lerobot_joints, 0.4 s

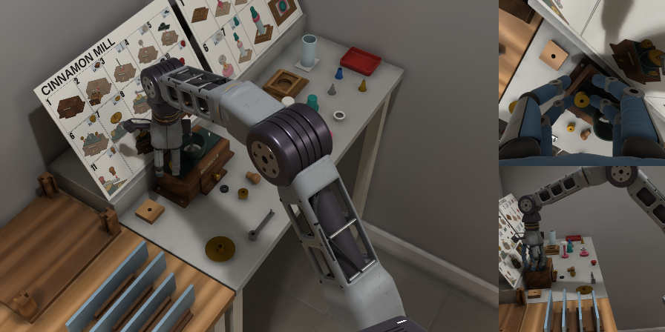R joints 16 35 77 4 65 31, 938 -169 99, 6 5 -100, 65 -76 0, 31, tips 18 -24 147, 18 23 146, -18 19 146, -18 -19 146. Torso joints 314. Camera 251 534 1194, 36 -55 -75, -83 -55 1
{"j1.pos": 16.5, "j2.pos": 35.3, "j3.pos": 77.4, "j4.pos": 4.0, "j5.pos": 65.1, "j6.pos": 31.4, "grip.pos": 24, "thumb_x.pos": 18.1, "thumb_y.pos": -23.5, "thumb_z.pos": 146.7, "index_x.pos": 18.4, "index_y.pos": 23.3, "index_z.pos": 146.4, "middle_x.pos": -18.4, "middle_y.pos": 18.8, "middle_z.pos": 146.2, "ring_x.pos": -18.4, "ring_y.pos": -19.2, "ring_z.pos": 146.3, "t1.pos": 314.4}

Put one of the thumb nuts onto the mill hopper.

{"j1.pos": 11.6, "j2.pos": 34.6, "j3.pos": 79.3, "j4.pos": -8.7, "j5.pos": 65.5, "j6.pos": 0.0, "grip.pos": 24, "thumb_x.pos": 18.1, "thumb_y.pos": -23.1, "thumb_z.pos": 146.6, "index_x.pos": 18.4, "index_y.pos": 23.1, "index_z.pos": 146.8, "middle_x.pos": -18.4, "middle_y.pos": 23.6, "middle_z.pos": 146.4, "ring_x.pos": -18.4, "ring_y.pos": -23.6, "ring_z.pos": 146.3, "t1.pos": 314.4}
